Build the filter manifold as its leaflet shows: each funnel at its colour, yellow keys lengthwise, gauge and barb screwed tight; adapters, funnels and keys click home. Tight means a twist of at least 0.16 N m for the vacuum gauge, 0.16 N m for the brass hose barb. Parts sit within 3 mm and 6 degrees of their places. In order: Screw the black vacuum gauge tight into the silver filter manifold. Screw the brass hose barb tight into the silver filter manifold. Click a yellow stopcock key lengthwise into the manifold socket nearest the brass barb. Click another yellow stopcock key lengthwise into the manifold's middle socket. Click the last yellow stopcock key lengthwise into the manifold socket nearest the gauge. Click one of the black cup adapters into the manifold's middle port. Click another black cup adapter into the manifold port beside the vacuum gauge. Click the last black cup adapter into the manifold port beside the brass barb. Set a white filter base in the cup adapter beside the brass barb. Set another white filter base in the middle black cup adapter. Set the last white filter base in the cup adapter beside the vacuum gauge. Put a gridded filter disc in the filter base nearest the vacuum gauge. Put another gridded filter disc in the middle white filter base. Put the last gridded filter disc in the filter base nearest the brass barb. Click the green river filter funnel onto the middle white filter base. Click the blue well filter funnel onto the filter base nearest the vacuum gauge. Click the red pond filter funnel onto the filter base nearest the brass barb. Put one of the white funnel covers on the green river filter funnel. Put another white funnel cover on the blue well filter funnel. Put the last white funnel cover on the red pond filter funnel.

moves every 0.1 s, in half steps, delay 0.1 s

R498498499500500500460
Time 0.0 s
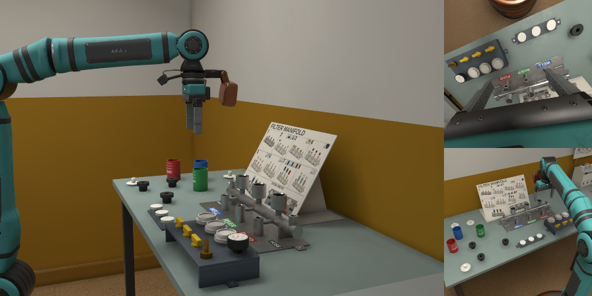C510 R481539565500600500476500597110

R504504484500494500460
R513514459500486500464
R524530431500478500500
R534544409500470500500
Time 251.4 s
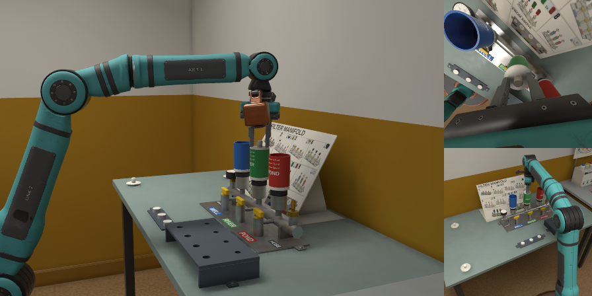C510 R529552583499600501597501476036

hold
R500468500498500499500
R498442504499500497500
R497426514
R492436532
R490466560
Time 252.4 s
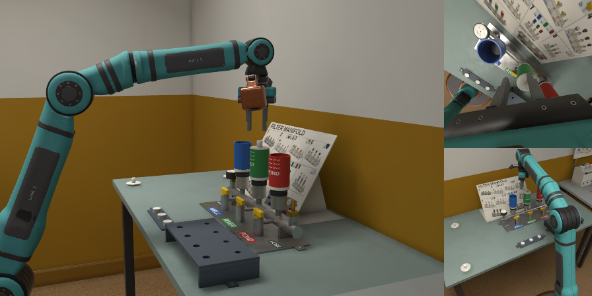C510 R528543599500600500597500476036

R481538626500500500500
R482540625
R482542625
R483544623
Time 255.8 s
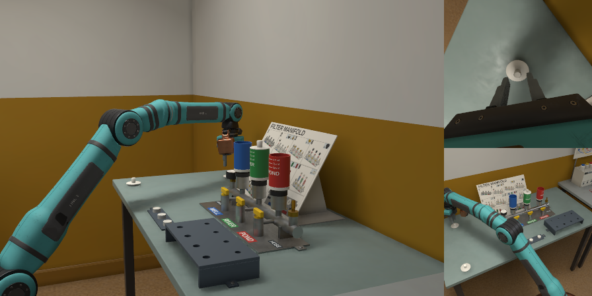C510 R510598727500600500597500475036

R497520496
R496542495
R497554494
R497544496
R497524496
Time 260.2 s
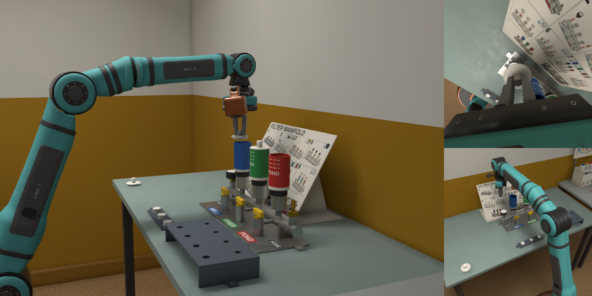C510 R517548629500600500597500476016

R506480403
R504508431
R501526457
R500526479
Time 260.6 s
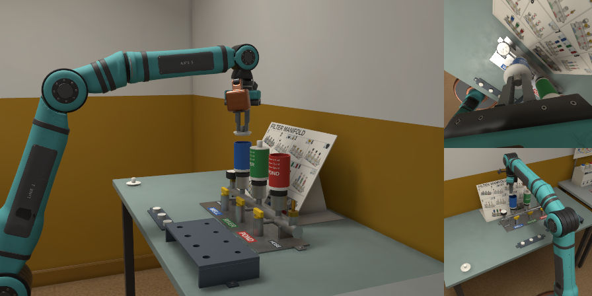C510 R518546613500600500597500476016

hold
hold
hold
hold
hold
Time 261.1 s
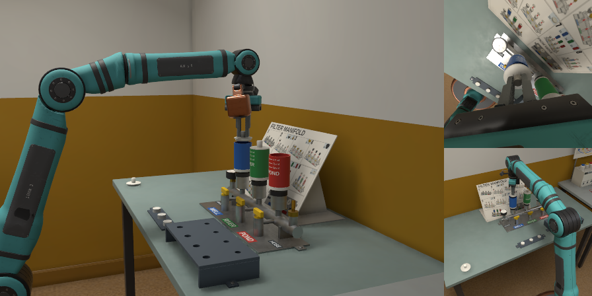C510 R518549611500600500597500475016

R497498501
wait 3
R498498499
R496502498
R496504498
R496508498
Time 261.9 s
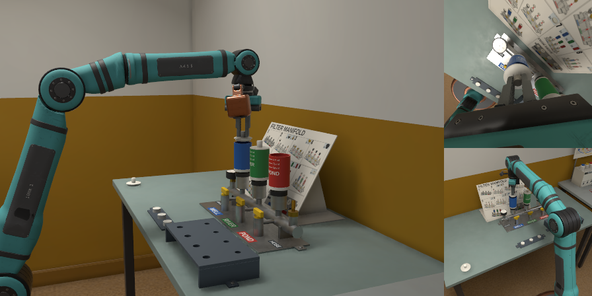C510 R518549611500600500597500475016

R498508499
R498512499
R498512499
R497512501
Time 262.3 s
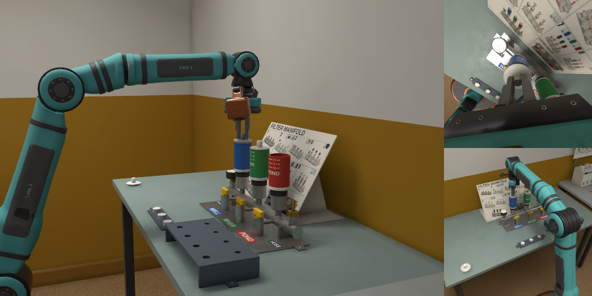C510 R518551611500600500597500475016

R497510501
R498508499
R498498499
hold
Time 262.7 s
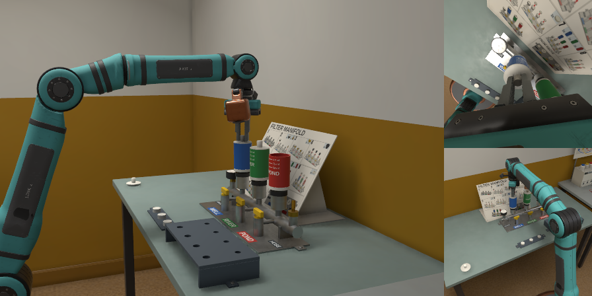C510 R518552611501600500597499475016

hold
hold
hold
hold
R498498499500500500520
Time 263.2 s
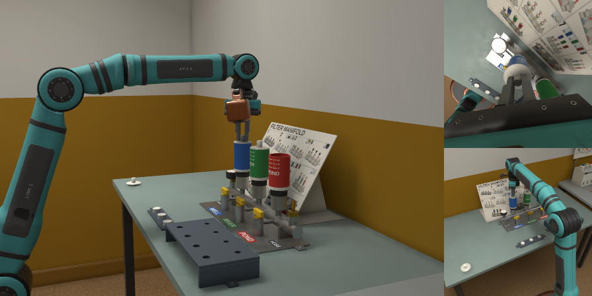C510 R518552611500600500597500475016

hold
hold
hold
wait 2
R498468499
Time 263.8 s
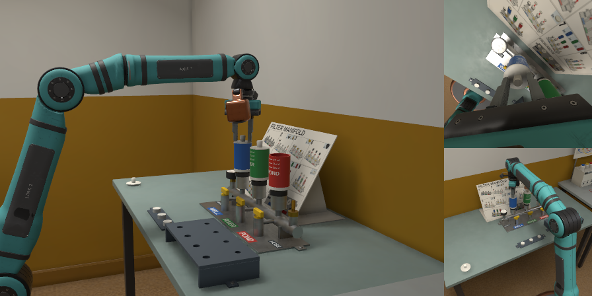C510 R518552611500600500597500475036

R495440502
R486426508
R473438520
R452472538500498500500
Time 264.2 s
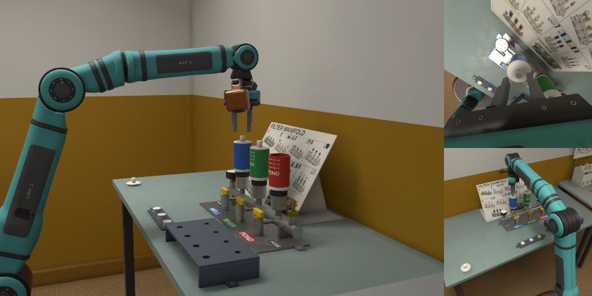C510 R516542613500600500597500475036

R430504553
R411530567
R402542574500498500500
R400548578502496501500
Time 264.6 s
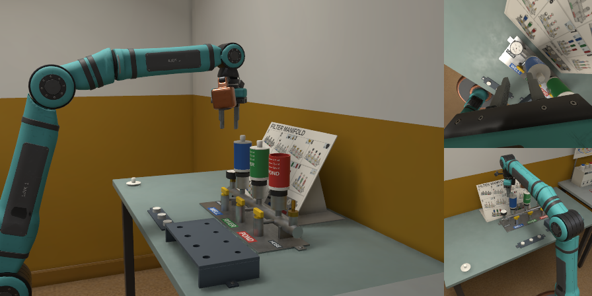C510 R503546624500600499597500476036

R400550578
R400548578
R399548577500498500500
R399548577
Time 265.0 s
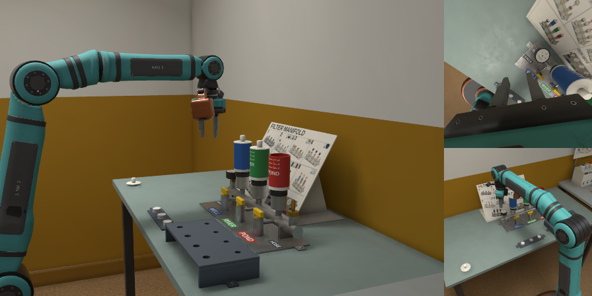C510 R486555638500600500598500478036

R400548578500496500500
R401548576
R401548576
R400548575502498501500
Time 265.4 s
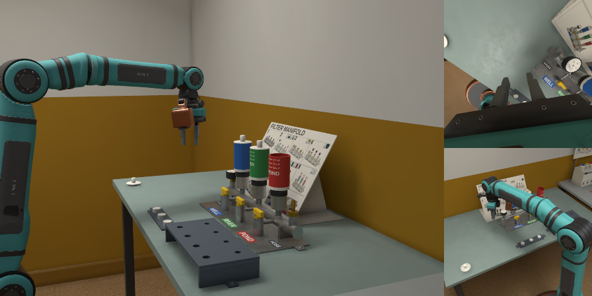C510 R468564652501600499598499480036

R399548577
R400548578502496501500
R400548578
R400548578
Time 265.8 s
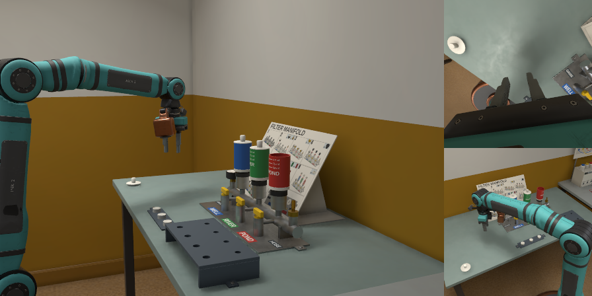C510 R451573665501600499598499481036

R399548577502498501500
R401548576
R401548576502496501500
R400548578
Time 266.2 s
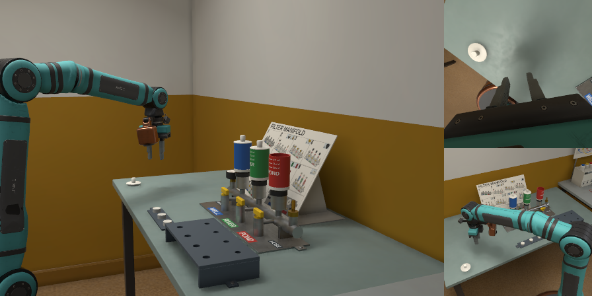C510 R433582679501600500598499482036

R400548578
R405550573502498501500
R416548566
R436546549502498501500
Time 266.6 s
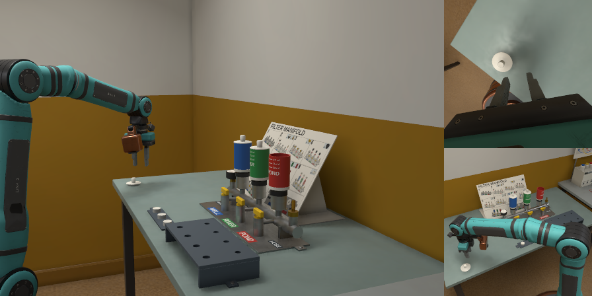C510 R417591692501600500599499483036

R457544533
R478530515
hold
hold
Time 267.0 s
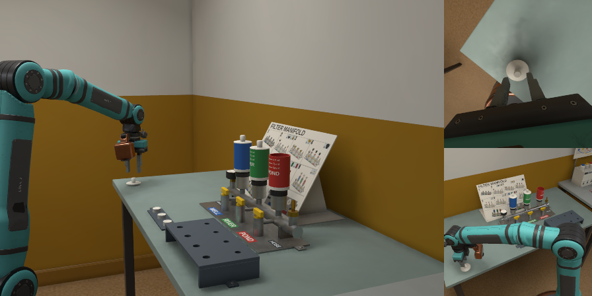C510 R411597697500600500599500484036

R498496499
hold
R498502499
R499520497
R500542496
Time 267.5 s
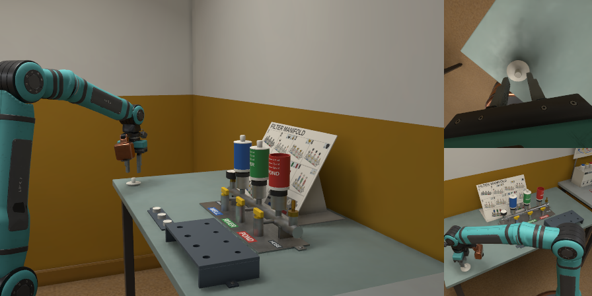C510 R411598697500600500599500484036

R498552495
R497546496
R497526496
hold
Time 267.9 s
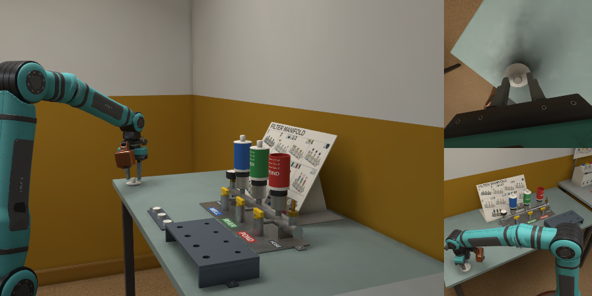C510 R411606697500600500599500484036

hold
hold
R498498499500500500476
hold
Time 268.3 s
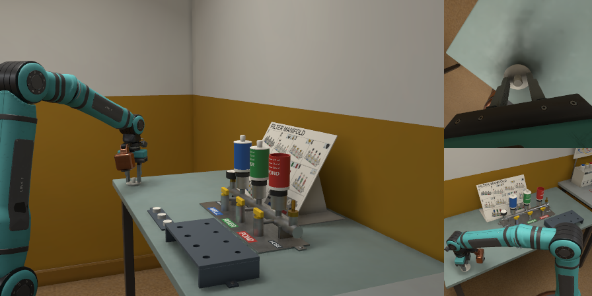C510 R411607697500600500599500484029

hold
hold
hold
R499498497500500500494
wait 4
R499498497
hold
hold
R504470493
R510444485
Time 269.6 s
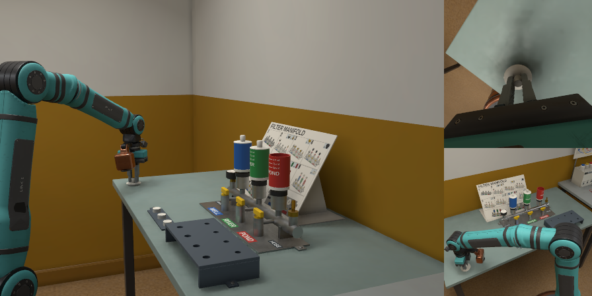C510 R412605696500600500599500484016

R531426464
R551430441
R570438422
R580446409
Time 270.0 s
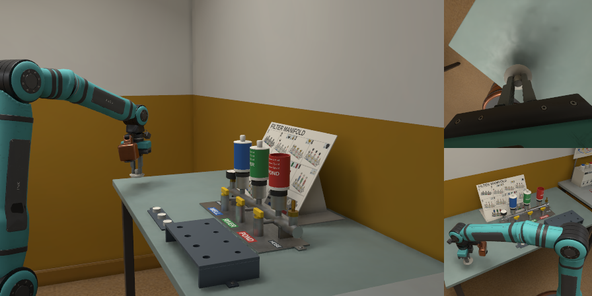C510 R419595688500600500599500484016

R582450404
R584454400
R586454401
R586454401
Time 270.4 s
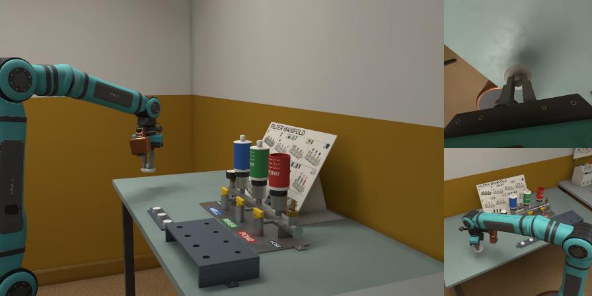C510 R434587671499600501599501484016

R588452402
R586452401
R586452401
R586454401
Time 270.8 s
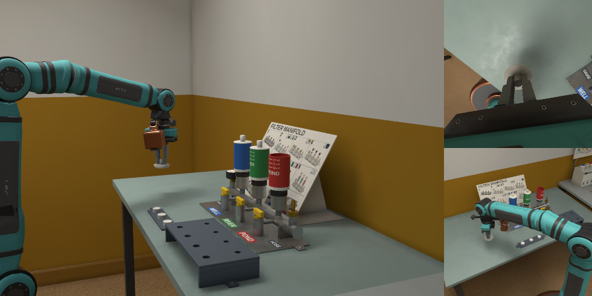C510 R449579655499600501599501484016

R586454401
R586454401
R585452403
R588452402
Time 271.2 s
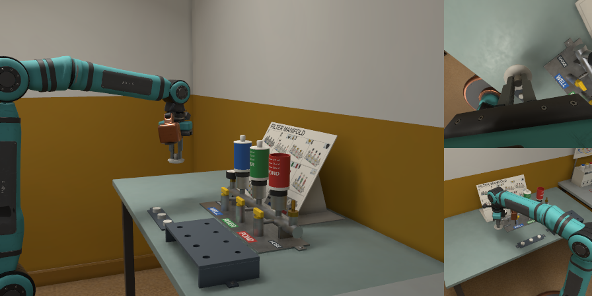C510 R464571638500600501599501484016

R588452402
R588454402
R585454403
R586454401
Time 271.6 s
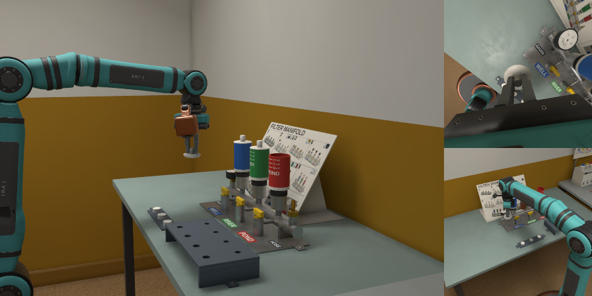C510 R480563621500600501599501484016

R586454401
R588454402
R587452404
R587454404
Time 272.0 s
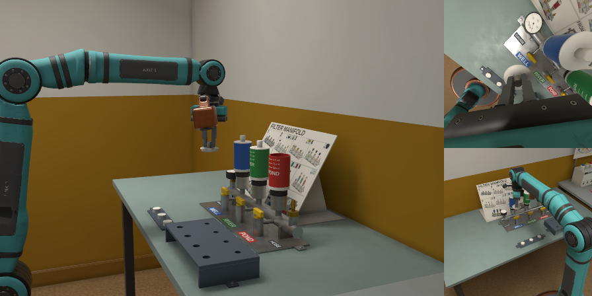C510 R495555604500600501599500484016

R586454401498500499500
R586454401
R585454403
R587458404
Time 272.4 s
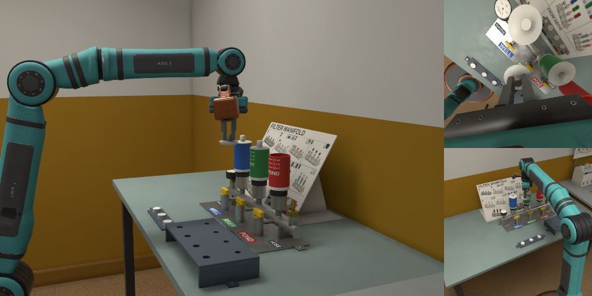C510 R510547587500600500599500484016

R588468402
R589480400
R590490399
R587494399
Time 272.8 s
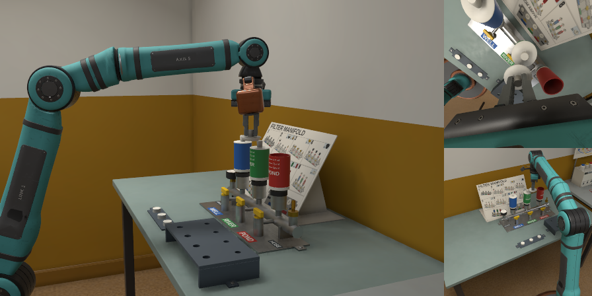C510 R526543570500600500599500484016

R581502407
R569512419
R549528445
R530538466
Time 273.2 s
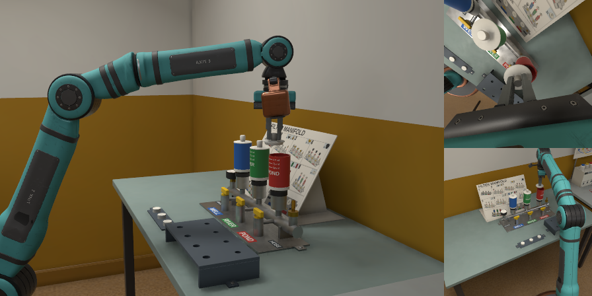C510 R540545555500600500599500484016

R511530488
hold
hold
hold
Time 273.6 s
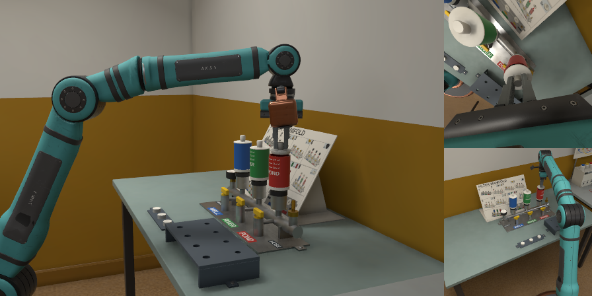C510 R541549553500600500599500484016

hold
hold
hold
R496498503
R495496504
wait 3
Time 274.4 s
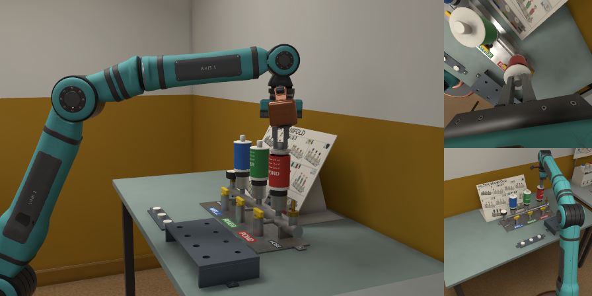C510 R541549554500600500599500484016

hold
R497500501
R496504503
R496508503
R496510503
R497510501
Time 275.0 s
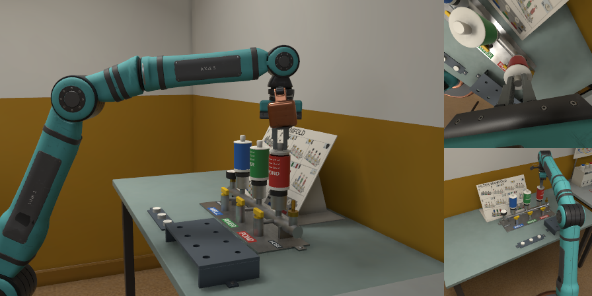C510 R541550554500600500599500484016

R497510501
R497510501
R497510501
R499508502
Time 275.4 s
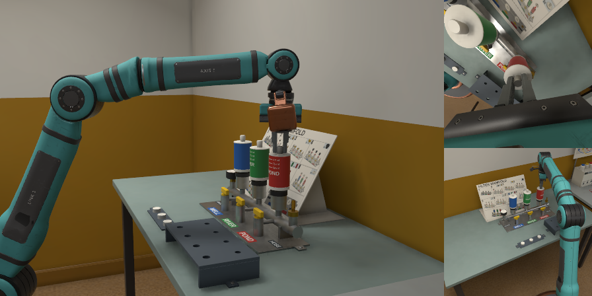C510 R541552554500600500599500484016

R499498502
hold
hold
hold
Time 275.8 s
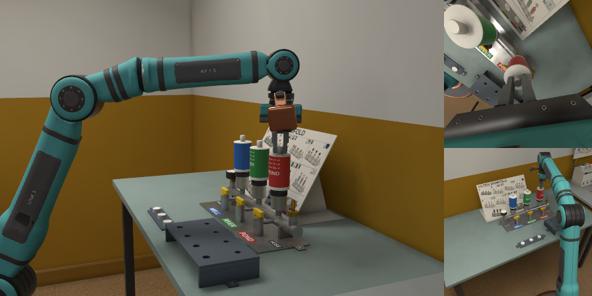C510 R541552554500600500599500484016

hold
hold
R497498501500500500520
hold
hold
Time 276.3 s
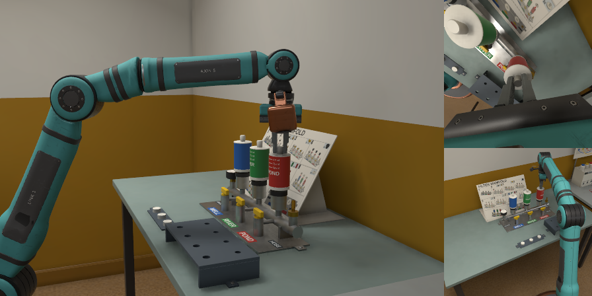C510 R541552554500600500599500484031

R497496501
hold
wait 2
R497470501
R496442500
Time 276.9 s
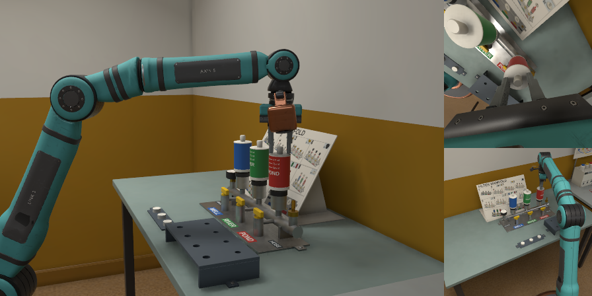C510 R541552554500600500599500484036

R482418495
R463416489
R438428480
R421446473
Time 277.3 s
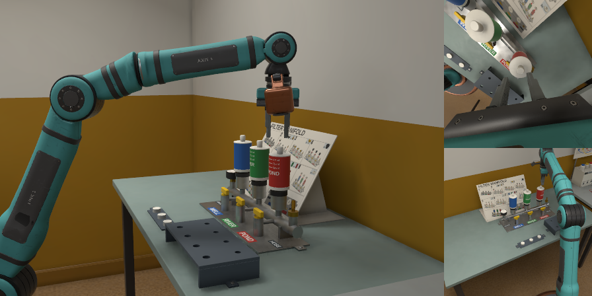C510 R536538552500600500599500484036

R424466472
R439478478
R465488490
R484494496
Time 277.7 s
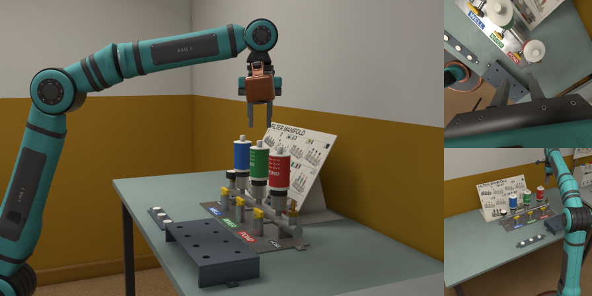C510 R525534547500600500599500484036

hold
hold
hold
hold
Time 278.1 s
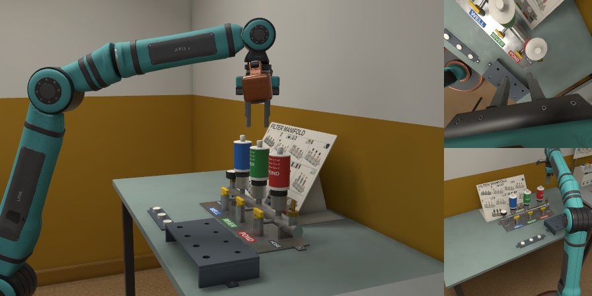C510 R525534547500600500599500484036

hold
hold
hold
hold
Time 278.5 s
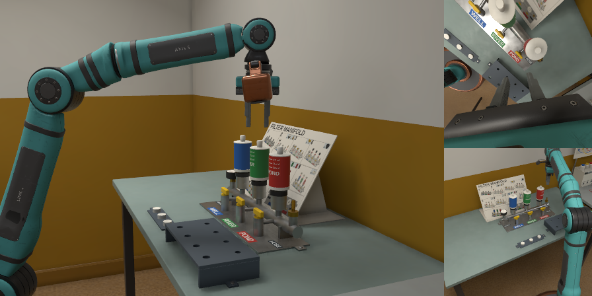C510 R525534547500600500599500484036

done
